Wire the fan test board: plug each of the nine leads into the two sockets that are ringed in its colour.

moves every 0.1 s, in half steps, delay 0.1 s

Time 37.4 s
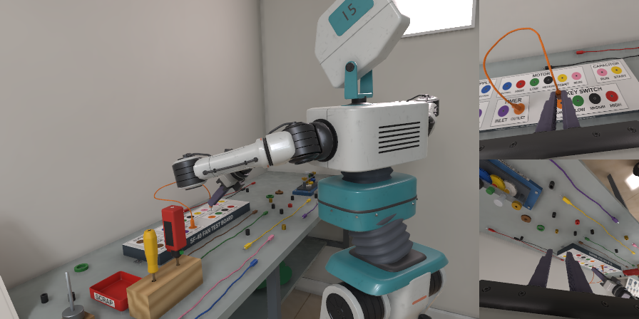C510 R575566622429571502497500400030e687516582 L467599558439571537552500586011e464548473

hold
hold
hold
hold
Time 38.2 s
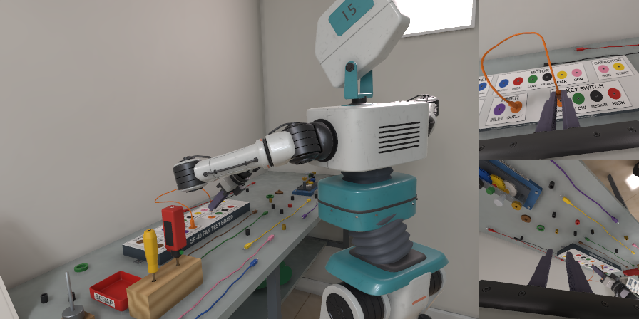C510 R575566622429571502497500400030e687516582 L467600558440571537552500586011e464548472

L500510500
L502512499
L502514499
L500514500
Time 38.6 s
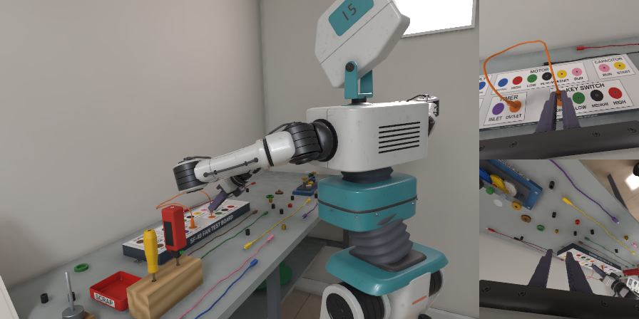C510 R575566622429571502497500400030e687516582 L467602558440571537552500586011e464550472

L500514500
L500512500
hold
L500510500
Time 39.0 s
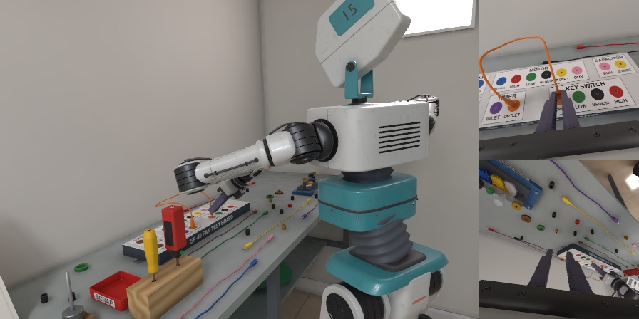C510 R575566622429571502497500400030e687516582 L467603558439570537552500586011e464550472

hold
hold
L500522500498500497500
L502532499497500495500
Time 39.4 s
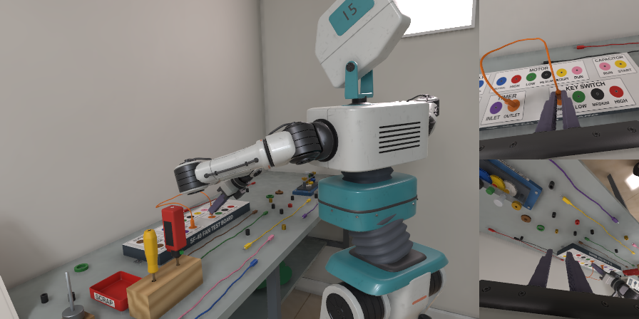C510 R575566622429571502497500400030e687516582 L467604558439570537551500586011e464551473

L502532499497500495500
L502538499496502493500e500498500
L502538499493502492500
L501528497
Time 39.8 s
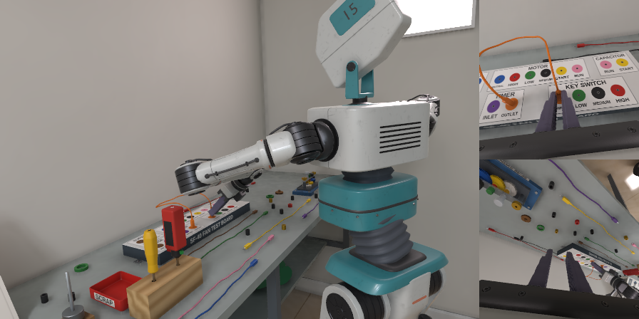C510 R575566622429571502497500400030e687516582 L467606558439570537551499586011e464550473

L501512497495502496500
L500498500497502499500
L500496500
L500494500499500498500
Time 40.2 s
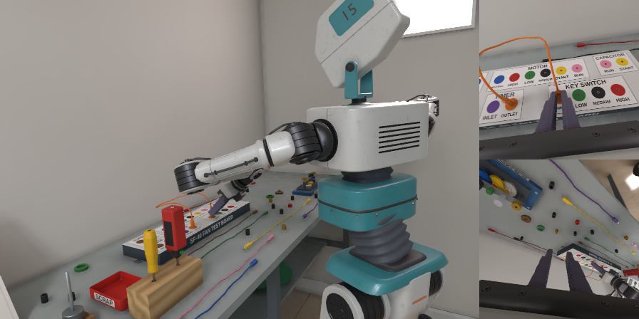C510 R575566622429571502497500400030e687516582 L467606558439570537552500586011e464550473

hold
hold
L502494499501500502513
hold
hold
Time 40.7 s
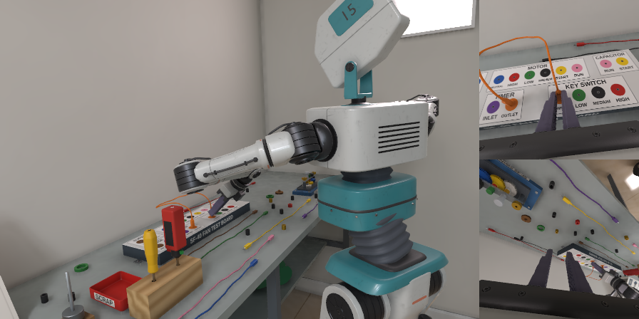C510 R575566622429571502497500400030e687516582 L467606558440571537552500586011e464550473

hold
hold
L499504498
hold
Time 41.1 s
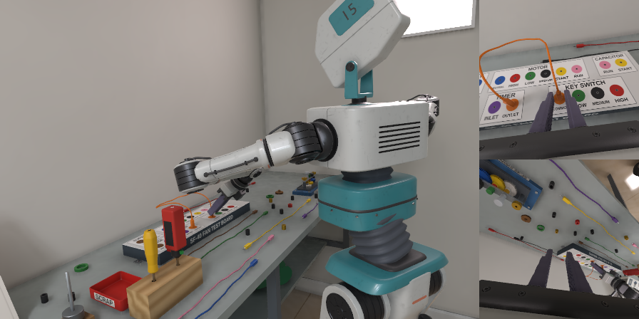C510 R575566622429571502497500400030e687516582 L467605558439571537552500586024e464550473

hold
L500502500
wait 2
L514484492
L532462483
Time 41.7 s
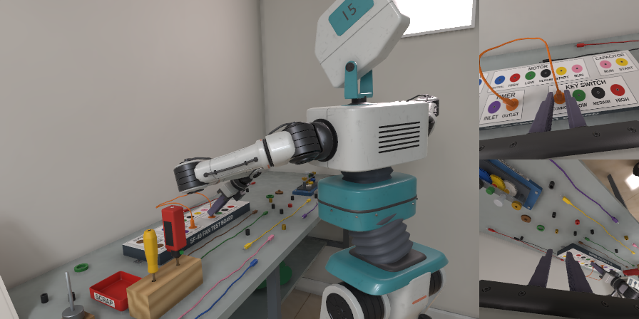C510 R575566622429571502497500400030e687516582 L467605558439571537552500586024e464550473

L550440475500496493500
L561426473501492483500
L562424479502486464500
L559426490503478447500e495466510
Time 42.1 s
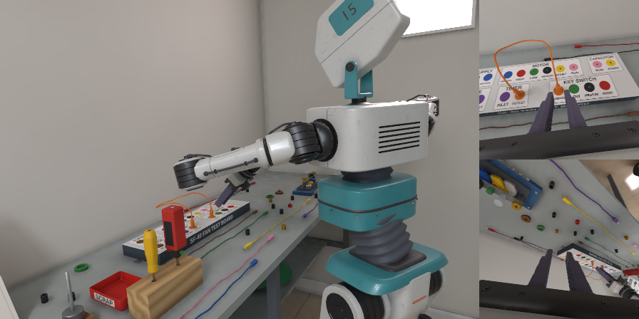C510 R575566622429571502497500400030e687516582 L477593553443574536549496587024e464547475

L552434513505472439500e498470515
L546442538506468436500e500466523
L543458556506464436500e502476531
L542474563508462439500e508498533
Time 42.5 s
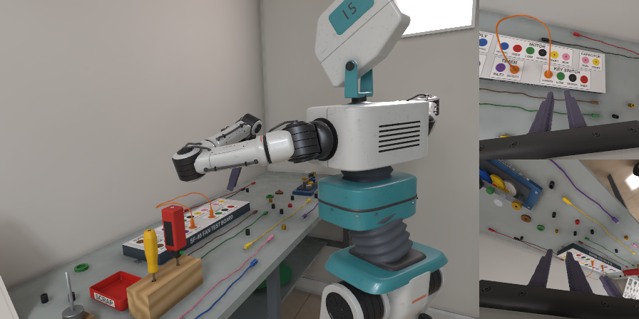C510 R575566622429571502497500400030e687516582 L489579555473591530525476594024e463540478

L541494564507462442500e510518524
L535508563508460444500e509526515
L530526554508460444500e508538502
L525540546507458445500e508556486
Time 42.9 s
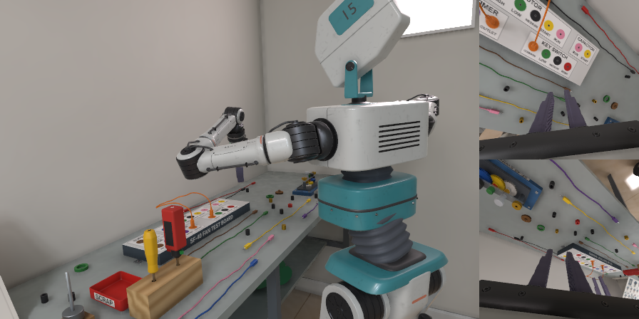C510 R575566622429571502497500400030e687516582 L498576569507594532483469594024e465542484

L517550536507456445500
L513556530508456446500
L511558526506456448500
L511560526505458450500
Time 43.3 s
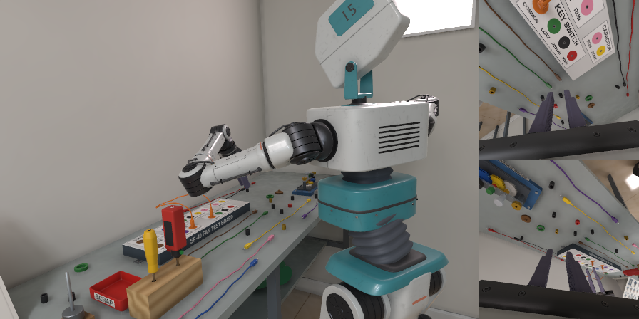C510 R575566622429571502497500400030e687516582 L502588579535582545438484577024e467558476

L512566528504470465500
L515570526504482479500
L515556521501492490500
L513538513
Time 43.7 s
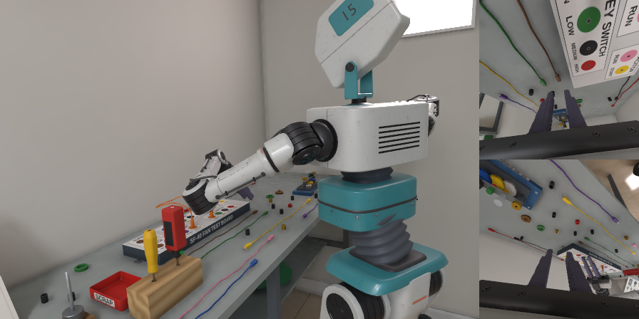C510 R575566622429571502497500400030e687516582 L505603584544571555422500562024e471567473

L507520508
hold
hold
hold
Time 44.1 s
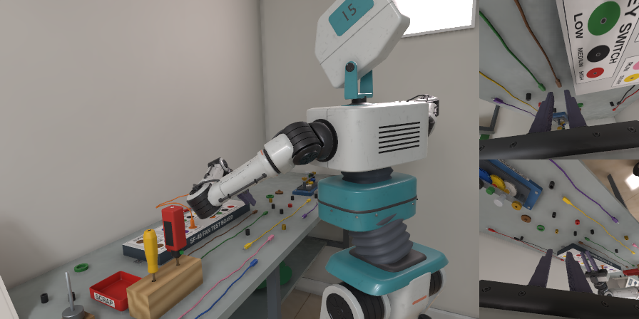C510 R575566622429571502497500400030e687516582 L506606586544571555422500562024e472568474

L511512514500494500500
L522526529500490500500
L519540524500490500500
L508544514501492502500
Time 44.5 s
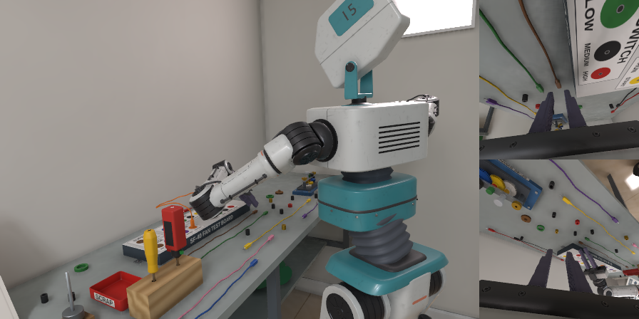C510 R575566622429571502497500400030e687516582 L509610590542571557419501559024e474570477

L505540504
L501528502
L500514500
hold
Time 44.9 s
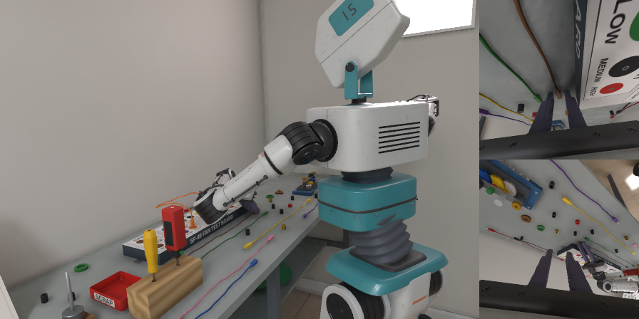C510 R575566622429571502497500400030e687516582 L510618591540571558417500556024e476573477

hold
L500504500500500500476
hold
hold
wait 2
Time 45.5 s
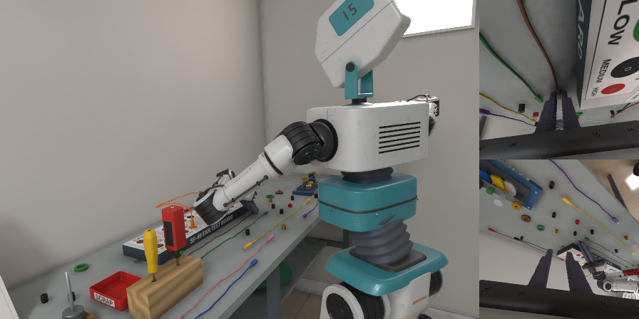C510 R575566622429571502497500400030e687516582 L510618591540570559418500557011e476574477

hold
L495482496
L492454491
L488422484499502503500e475462494
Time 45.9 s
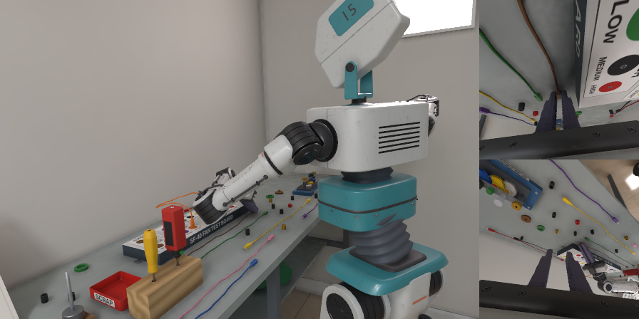C510 R575566622429571502497500400030e687517582 L510615590540571559417500556011e476573476

L485402474497504507500
L480392467495508515500
L477392465493514523500
L472394461489518532500
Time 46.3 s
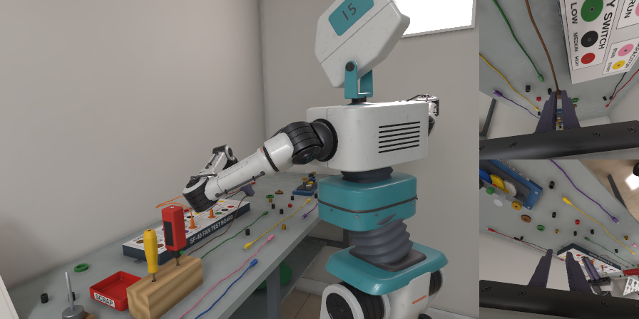C510 R575566622429571502497500400030e687516582 L505590583535577554421492561011e468560476

L470396457486520539500
L467398450482520541500
L465402442481520542500
L451420427480518545500
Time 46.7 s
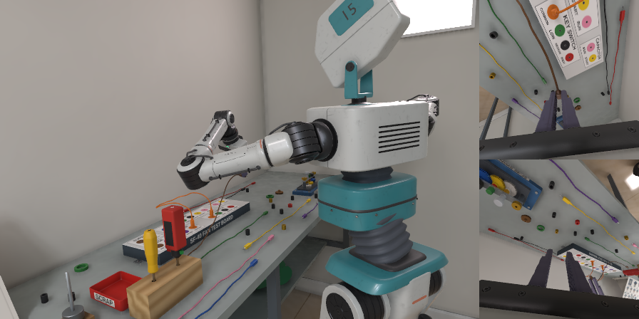C510 R575566622429571502497500400030e687516582 L498568572516590541436478574011e465544483

L438444411478518546500e484426481
Re500500500 L425470403476516545500e481418453
Re498502501 L417488400474514546500e483422436
L413498401473512544500e490430429
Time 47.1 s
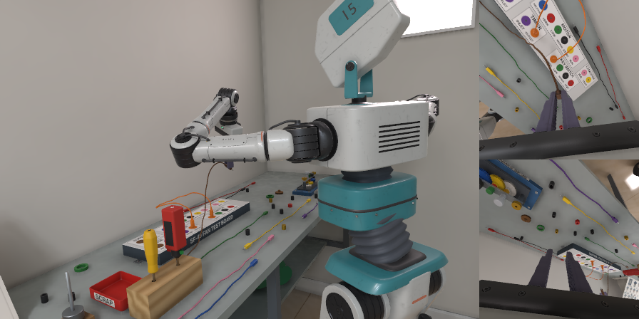C510 R575566622429571502497500400030e687516582 L484560554491596526452472583011e462531478

L409502403473508540500e496446430
L409506403471504538500e499468440
L410510405470504536500e498492443
L410514407471502534500e499508444
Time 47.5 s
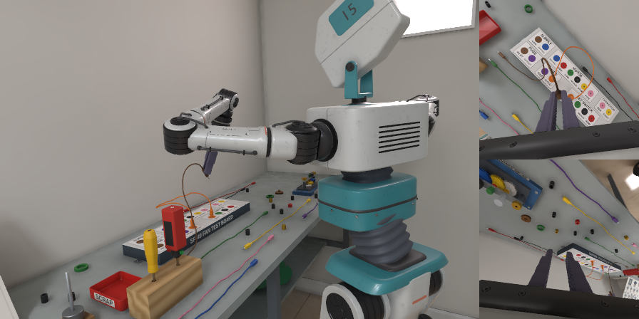C510 R575566622429571502497500400030e687516582 L462561530459591506467479592011e461520459

L411518409473500533500e502514445
L413524410474498530500e505516441
L415534413473496525500e507518445
L423550422476496522500
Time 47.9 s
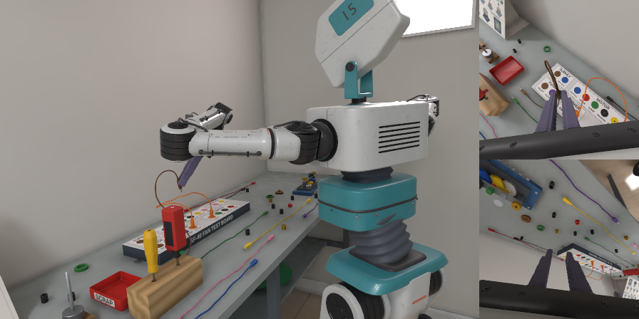C510 R575566622429571502497500400030e687516582 L445565512442581490469490595011e462522449

L435570434481496519500
L452590452487498513500
L467600468491500508500
L481596481
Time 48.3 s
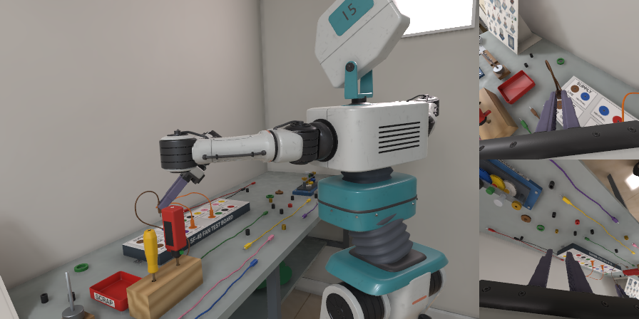C510 R575566622429571502497500400030e687517582 L432582498434571478467499595011e463528440

L490582492500500500500
L496562498
L500542500
L502520499
